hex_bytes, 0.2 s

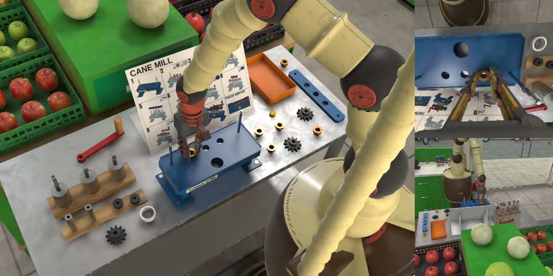R -14 1106 782, 0 100 0, -85 0 -53, 30. Base. Camera 1233, 3 80 60, 100 -3 0

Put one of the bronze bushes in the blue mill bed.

800806832800800800FF1800800800
